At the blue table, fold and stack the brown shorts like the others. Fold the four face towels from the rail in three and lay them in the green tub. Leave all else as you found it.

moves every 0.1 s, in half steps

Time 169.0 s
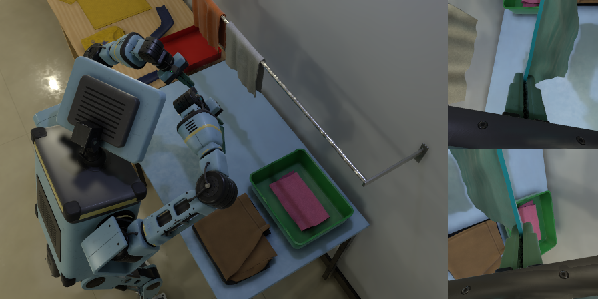C557 R496823488546585527573447543003e495782399 L469822534560580496427553457003e378819565

L501500498502500499500
hold
hold
hold
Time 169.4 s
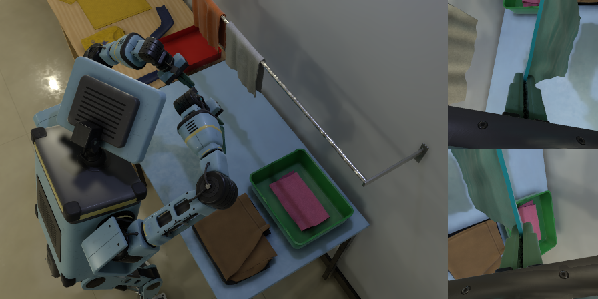C557 R497823487546585527573447543003e495782399 L470823534560580496427553457003e378819565

hold
hold
hold
hold
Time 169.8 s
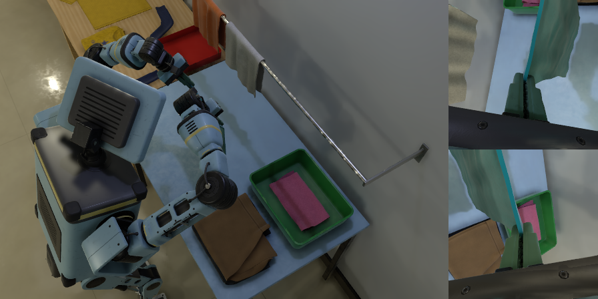C557 R497823487546585527573447543003e495782399 L470823533560580496427553457003e378819565

hold
hold
hold
hold
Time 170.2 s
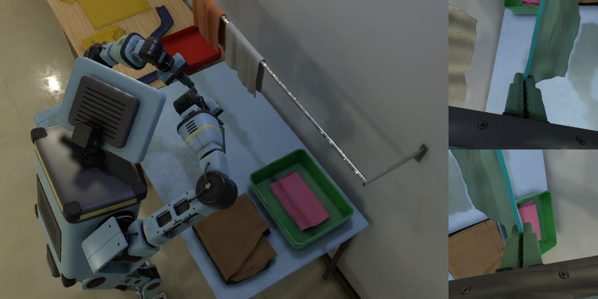C557 R497823487546585527573447543003e495782399 L470822533560580496427553457003e378819565

hold
R500510500 L501506502
R502520501 L502514501
R505524503501500498500 L502516501501500498500
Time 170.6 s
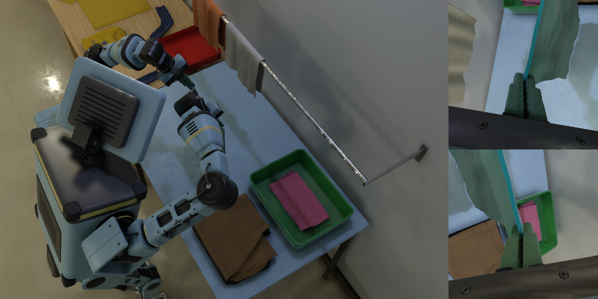C557 R497825488546585527573447543003e496783399 L470824534560580496427553457003e377820565

R503522503e500500500 L502514501
R502522501e500500500 L502514501
R502520499e504506499 L502514501
R502514499e503508503 L502510501
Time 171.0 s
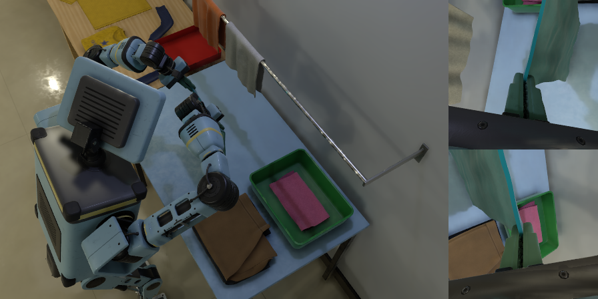C557 R498830488546584527572446543003e497785400 L470827534561579497428554457003e376822565

hold
hold
L500494500501502498500
R500500500
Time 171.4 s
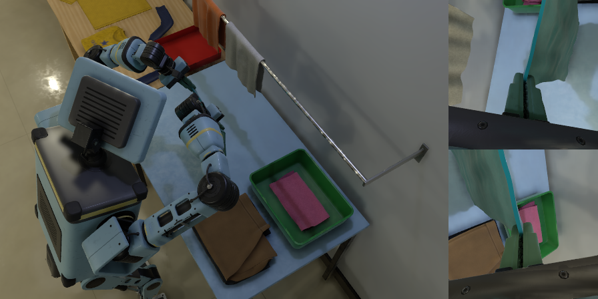C557 R498830488546584527572446543003e497785400 L471827534561579497428555458003e377822565

hold
hold
hold
hold
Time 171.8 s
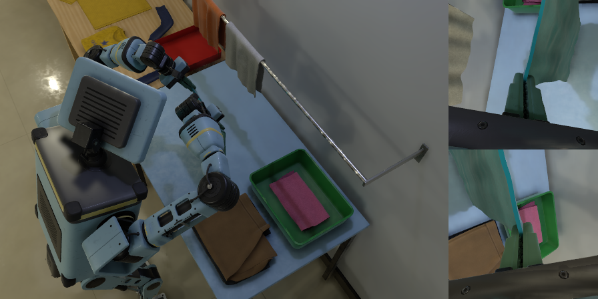C557 R498830488546584527572446543003e497785400 L471827534561579496428555458003e376822565

hold
R500502500
hold
hold
hold
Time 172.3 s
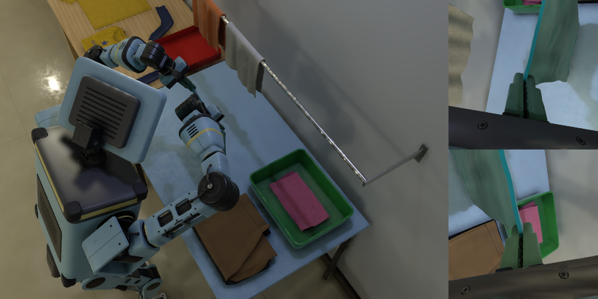C557 R498830488546584527572446543003e497785400 L471827534561579496428555458003e376822565

hold
hold
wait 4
R504520501503500495500 L502522501503500497500
R510542505504500493500 L510542505504500493500
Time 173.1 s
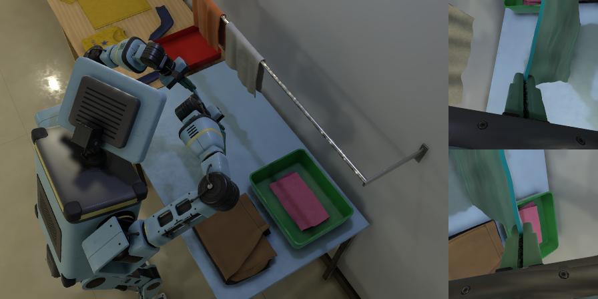C557 R498832488547583528572445543003e497786400 L471829534562578497428555458003e376823565

R522544512504500493500 L520544513504500493500
R533532520504500493500 L531534520504500493500
R537530520506500492500 L537530520504500493500
R537530520506500492500 L538528522504500493500
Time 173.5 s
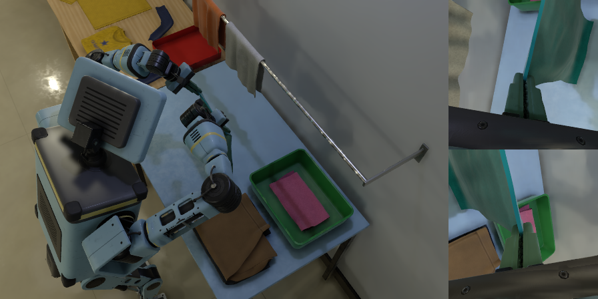C557 R504840492552580531569440541003e499791401 L477838538566575499431560460003e376828565

R537528520504500493500 L538528522504500493500
R535528521504500493500 L535530521506500492500
R535532521505500494500e503518510 L533534520504500493500
R535538519505500494500e501518512 L533538520504500493500
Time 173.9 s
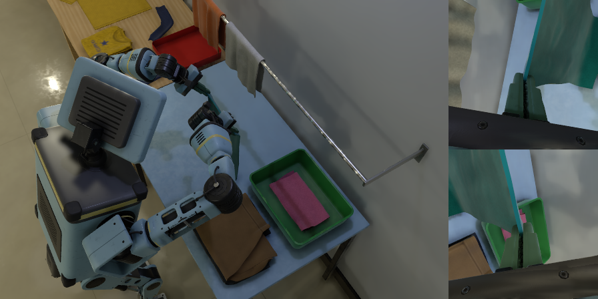C557 R512847496555577533566436539003e500796404 L485845543570572501434565462003e378832565

R533538520504500493500 L533538520
R532540518 L533540520503500495500
R535538519503500495500 L533538520504500493500
R535538519504500493500 L533538520504498493500
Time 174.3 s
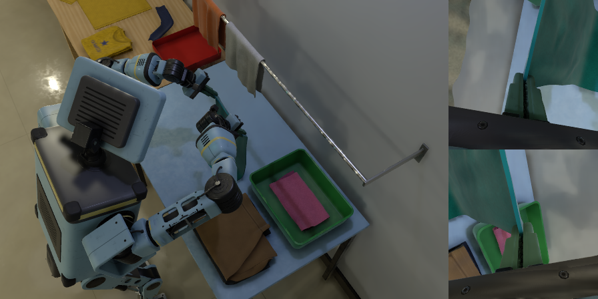C557 R520856501558574534563432538003e500801407 L493853547573569503437568463003e380837563

R532538518504500493500 L533538520505498494500
R532538518505500494500 L533538520505500494500
R533538520505500494500 L533538520504500493500
R533538520504500493500 L533538520502500493500
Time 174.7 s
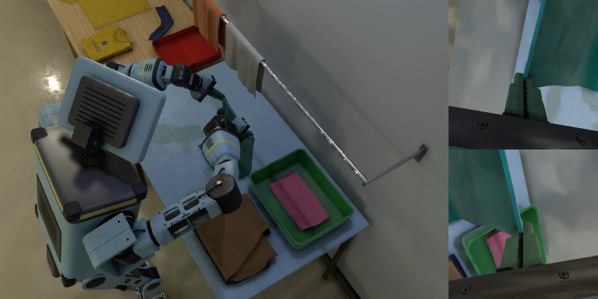C557 R527864505561570536560429536003e500808410 L500862551575566505440572465003e384841561

R532538518 L531538520505500494500
R530536516503500495500 L528536517505500494500
R520520511 L518520511
R507506502501500498500
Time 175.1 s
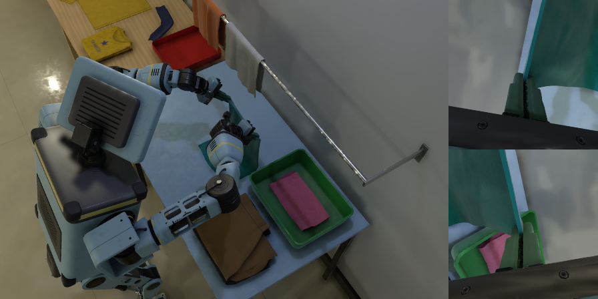C557 R533872509563568537558426534003e500814414 L506869555577563506442574466003e387845559

hold
hold
R481502491e501486496 L481502491
R463502480e505484488 L463504480
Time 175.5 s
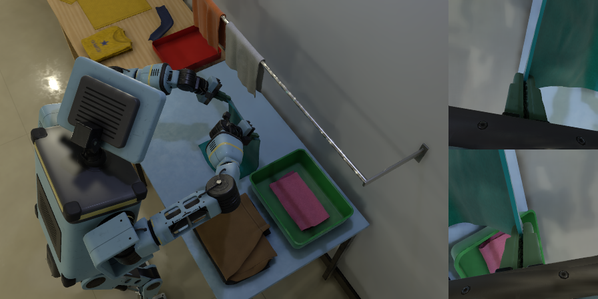C557 R532872508564567538558426534003e500813413 L505869554577563506442574466003e386845560

R455500474e508488483 L455502474
R457500473 L457498473e464494511
R459502474 L457502475
R460504476 L457504475
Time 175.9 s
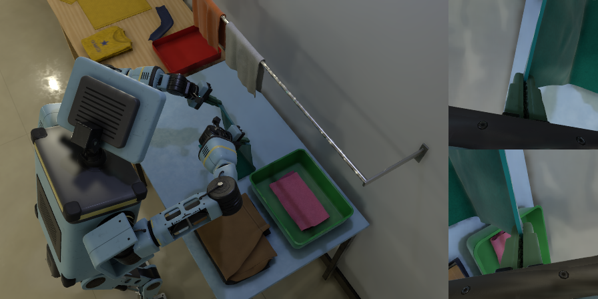C557 R522872502564567538558426534003e501811409 L495869548578563506443575466003e377845562

R460518478 L460518476
R463526480 L462526478498500501500
R465532479 L465532479
R465532479501500502500 L465534479
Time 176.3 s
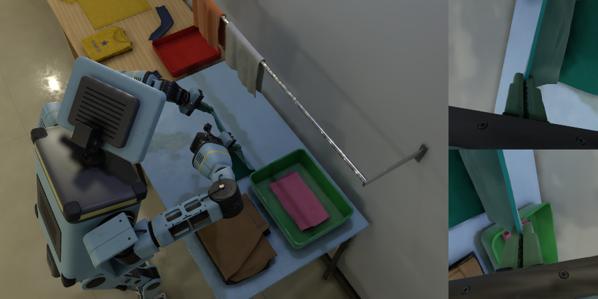C557 R514877497564567538558426534003e502813408 L486874543577563506442574466003e370846563

R463532480 L462534478
R463530480498500501500e499510504 L462532478501500502500
R465532479e498508507 L463530480
R465534481 L465532479498502501500
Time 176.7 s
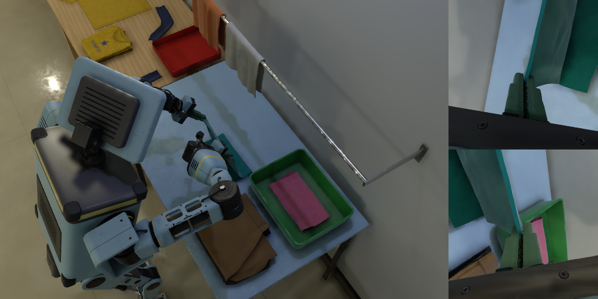C557 R506884492563568537558427535003e502816409 L478881539577564506442574466003e364849562

R468536482 L467538478
R470538484501500502500 L470540482500500500500
R472540483 L470540484
R472540483 L470540482499500502500
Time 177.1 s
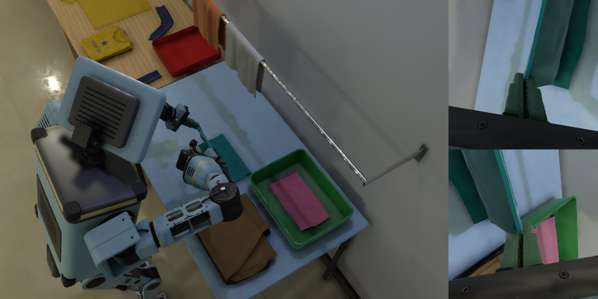C557 R499892489562569537559427535003e502821409 L471890535577564506441573465003e358851561

R470540484 L470542482
R472540483498500501500e493522512 L470542482
R472540483 L470542482
R470540484 L470542484
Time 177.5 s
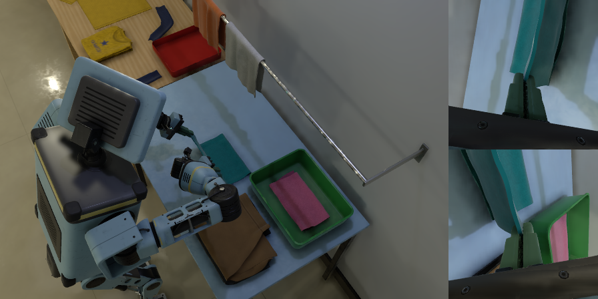C557 R493901485562569537560428535003e501827411 L465899531576565505441572465003e353854560

R472540483 L470542484
R473540485 L470542482
R475542486500500500500 L472542483499500502500
R478544488499500502500e490528509 L475546486
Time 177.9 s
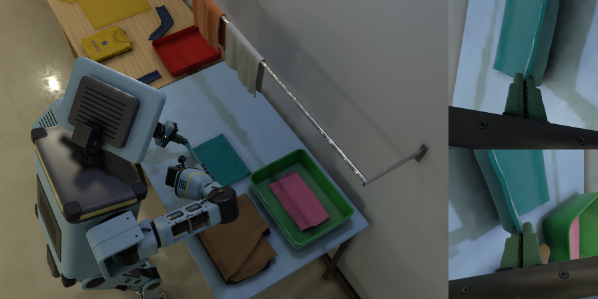C557 R487911481562569537560428535003e499834413 L458909527575566505440572465003e349857558

R480544489e490526509 L478546488
R480544487e490532507 L478546488
R480544487e489534505 L478546488
R480542489500500500500e489532505 L480546487501500502500
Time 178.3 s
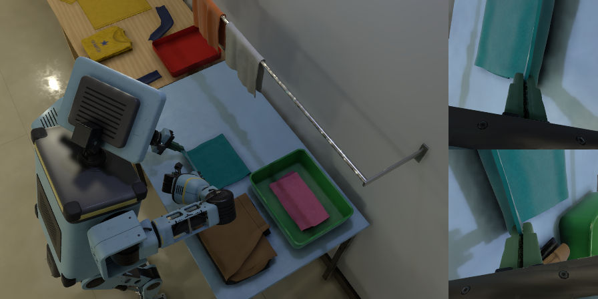C557 R483920479561570536560429536003e497841415 L454919524575566505440571464003e346861555

R483536490e489528505 L480540489
R485530490e490522503 L483532490
R487526491e490520503 L485528490
R488524493 L486528489
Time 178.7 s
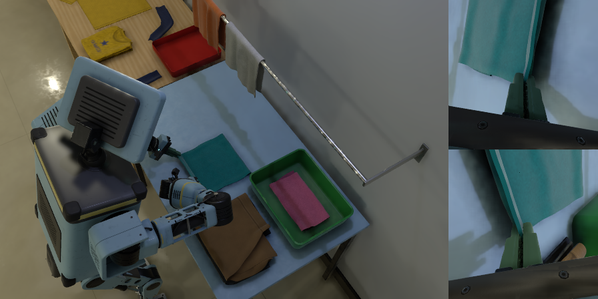C557 R479927477561570536561429536003e495846416 L450927522575566505439571464003e344865552

R490516495 L490518495
hold
hold
hold
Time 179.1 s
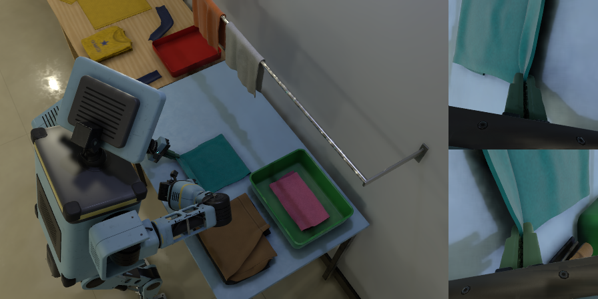C557 R478930476561571536561429536003e494848416 L449929521575566505439571464003e343866552

R493500496 L493502496e499494504
R485500492 L485502490
R480502489 L480500489
R482502489 L480500489
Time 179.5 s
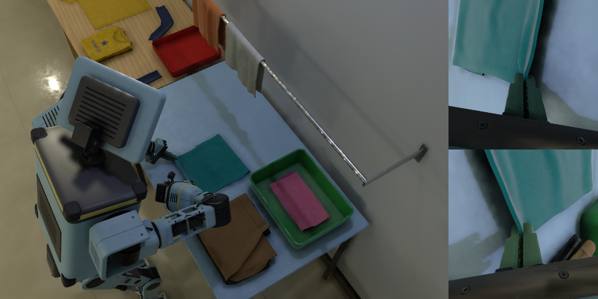C557 R474930474561571536561429536003e493849416 L445929519575566505439571464003e342865552

R490500493 L490500493
L497502497498500501500
hold
hold
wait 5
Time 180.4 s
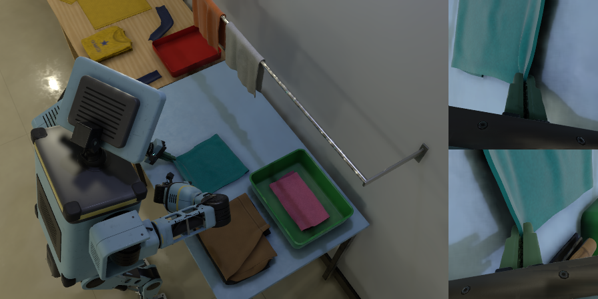C557 R474930473561571536561429536003e493850416 L444930519574567505439571464003e341864552

R506492505500500500517 L505494503500500500517
R510488505 L508488506
R507490504
R500496500 L499496498500502500503
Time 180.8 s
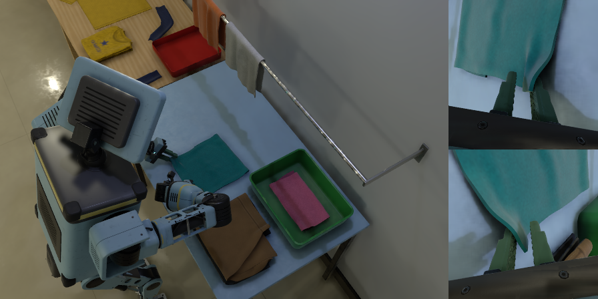C557 R475928474561571536561429536020e494848416 L445928519574567505439570464020e342864552

R483490490497500505500 L485488490499502502500
R467482480495500510500e504488501 L470480482496500507500
R460476476495500510500e503486503 L460476478495498510500
R463476480495500510510 L465474481495498512509
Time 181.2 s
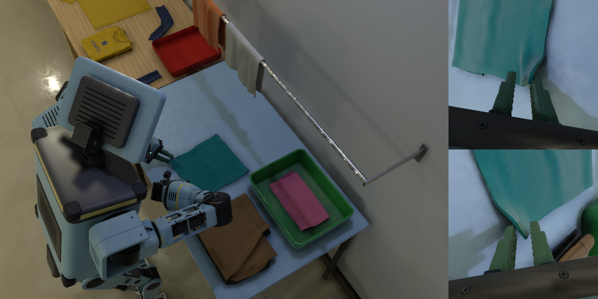C557 R469924471557575534564434538020e495846416 L440924516571570503436567462021e339860554

R489472497490500515500 L494472493495496518500
R515470514487500520512 L526470509497494526507
R527468521486502523500 L542468515498494530500
R527468521486500525508 L540468515499492532508
